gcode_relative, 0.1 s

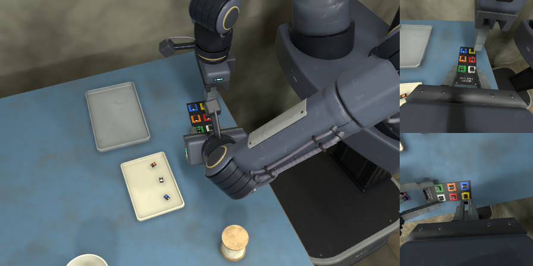R 415 -76 830, 0 0 -100, -28 -96 0, 9. L 463 -6 816, -23 -79 -57, -96 28 0, 42. Camera 736 463 1511, -30 -53 -79, -88 47 1

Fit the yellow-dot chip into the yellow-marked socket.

T1 G91 G1 X3.0 Y-1.0 Z-1.5 A0.0 B0.0 C0.0 S0.0
